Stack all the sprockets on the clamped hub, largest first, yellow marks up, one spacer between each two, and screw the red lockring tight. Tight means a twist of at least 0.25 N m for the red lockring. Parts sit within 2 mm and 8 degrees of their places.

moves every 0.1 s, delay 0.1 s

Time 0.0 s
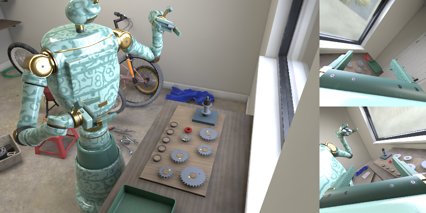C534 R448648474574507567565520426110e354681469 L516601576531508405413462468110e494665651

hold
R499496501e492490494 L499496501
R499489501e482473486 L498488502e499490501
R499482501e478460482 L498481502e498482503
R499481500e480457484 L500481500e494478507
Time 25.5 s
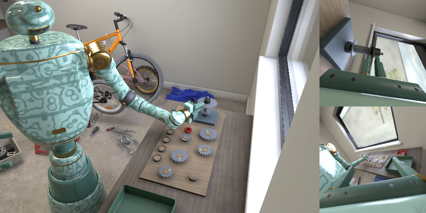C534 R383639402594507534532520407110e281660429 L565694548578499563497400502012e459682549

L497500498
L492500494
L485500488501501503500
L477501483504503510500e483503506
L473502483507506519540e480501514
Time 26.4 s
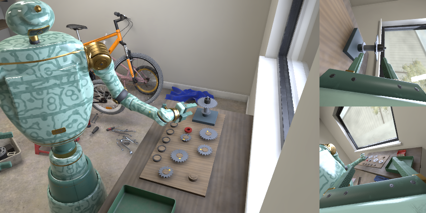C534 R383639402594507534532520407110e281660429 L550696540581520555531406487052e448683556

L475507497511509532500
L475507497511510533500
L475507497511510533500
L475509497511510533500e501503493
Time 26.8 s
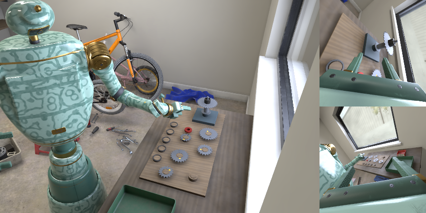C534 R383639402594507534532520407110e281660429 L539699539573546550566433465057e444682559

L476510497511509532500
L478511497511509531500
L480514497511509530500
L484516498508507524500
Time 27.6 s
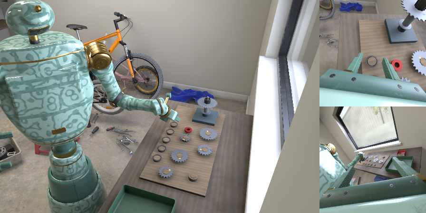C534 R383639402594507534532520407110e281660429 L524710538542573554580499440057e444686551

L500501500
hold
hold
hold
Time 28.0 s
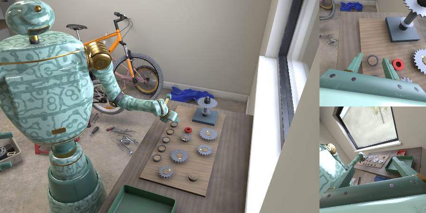C534 R383639402594507534532520407110e281660429 L524711538541573554580500440057e444686550

hold
L502503501
L504507502500500499500
L505513503
L504518503
L503516502
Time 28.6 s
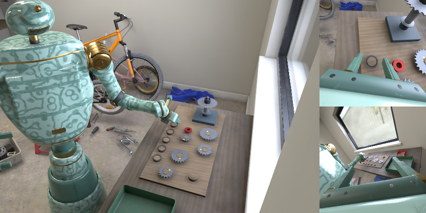C534 R383639402594507534532520407110e281660429 L526715538541573555580500440057e446684553

L501511501
hold
L499502500500500500473
hold
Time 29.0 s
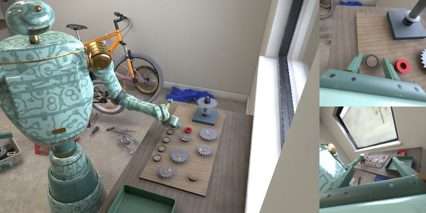C534 R383639402594507534532520407110e281660429 L526719539542573554580500440057e446684554

L500500500
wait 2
L500499500
L500498500
L500492500
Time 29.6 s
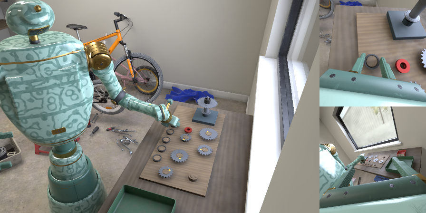C534 R383639402594507534532520407110e281660429 L526719539541573555580500440043e446684554

L500484500
L501472500500502500500
L506462502500505500500
L524460509500507500500e521493507
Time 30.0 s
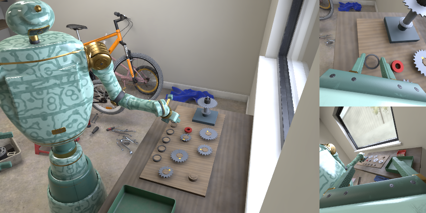C534 R383639402594507534532520407110e281660429 L527710539543573553578500438043e446685552

L543461516500508500500
L553464520499508500500
L554464521499509500500
L554464521500509500500
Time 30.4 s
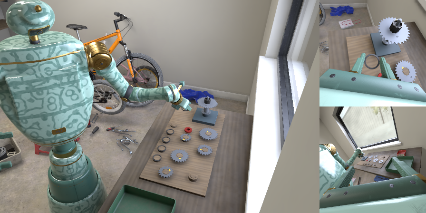C534 R384639402594507534532520407110e281660429 L547692546549573547570500428043e463677558

L553466521500509500500
L552474520499508499500
L547484518499507499500
L533497514500505499500
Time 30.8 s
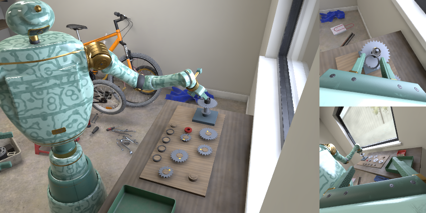C534 R383639402594507534532520407110e281660429 L567682553553573542562500421043e475667562

L517507508500503499500
L506510504
L502508501
L500507500
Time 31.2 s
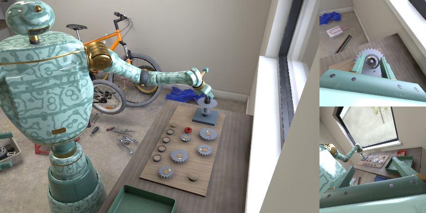C534 R383639402594507534532520407110e281660429 L574684556556573540559500419043e480661565

hold
hold
L500500500
hold
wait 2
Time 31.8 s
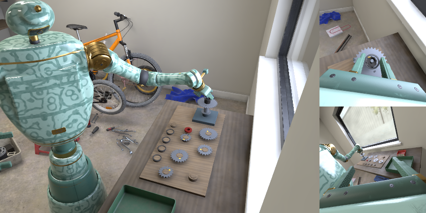C534 R383639402594507534532520407110e281660429 L574685556555573540559500419043e479661565

L499501501
L500503501500500501500
L500505501501500501500
L500504500
L500504500
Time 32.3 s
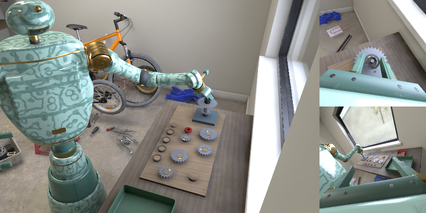C534 R383639402594507534532520407110e281660429 L574687556555573541559501419043e480661565

L500504500
L500505500
L499506500
L499506501
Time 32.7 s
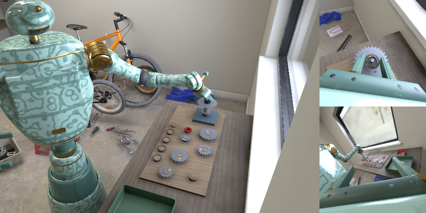C534 R383639402594507534532520407110e281660429 L574689556555573541559501419043e479661565

L500505501
L500505500
L500505500
L500506500
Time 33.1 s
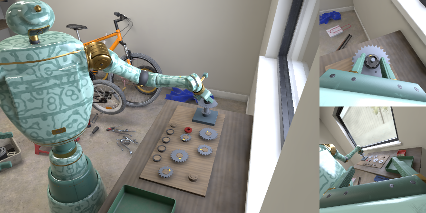C534 R383639402594507534532520407110e281660429 L574691556555573541559501419043e479662565

L499505500
L499502500
hold
hold
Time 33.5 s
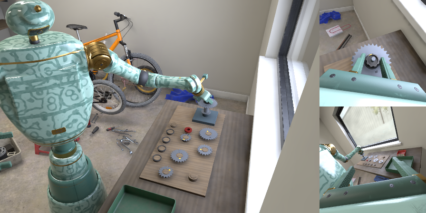C534 R383639402594507534532520407110e281660429 L574693556555573541559501419043e479662565

L500501501500500501510
L500501501500500501509
hold
hold
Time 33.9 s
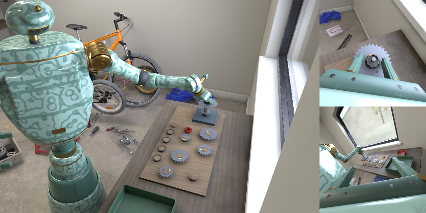C534 R383639402594507534532520407110e281660429 L574693556555573541559501419051e479662565

L499499499
L496493497
L492485490500500500540
L487477478500501499540
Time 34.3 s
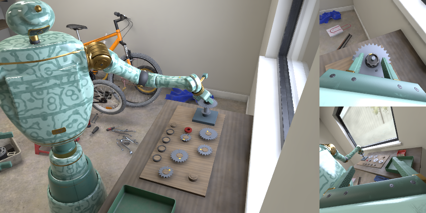C534 R384639402594507534532520407110e281660429 L573691555555573541559501419052e478662565

L487479464501503499540
L494496449501506499519
L502514440501508498500
L505525439501508497500
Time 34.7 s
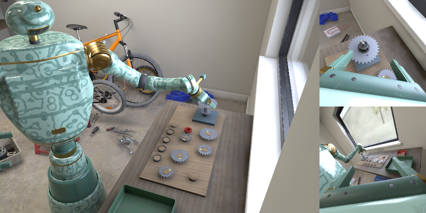C534 R383639402594507534532520407110e281660429 L569686538558572538554501416110e479665560

L505532444501508497500
L503539455501508497500
L502541469500507498500
L500533485500505499500
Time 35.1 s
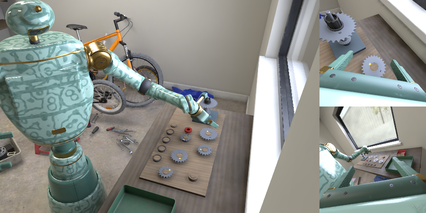C534 R383639402594507534532520407110e281660429 L570703515565569532544501410110e483667550

L500522496
L499512500
L500505500
L500502500
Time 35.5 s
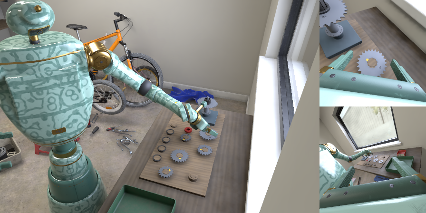C534 R383639402594507534532520407110e281660429 L570709514566568531542500409110e483668550

hold
hold
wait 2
L500502499499500499500
L501506498
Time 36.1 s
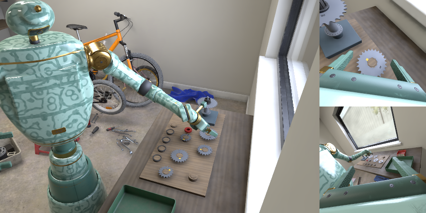C534 R383639402594507534532520407110e281660429 L570709514566568530541500409110e483668550

L502512499498500498500
L502516499498499498500
L500514500
L500509500
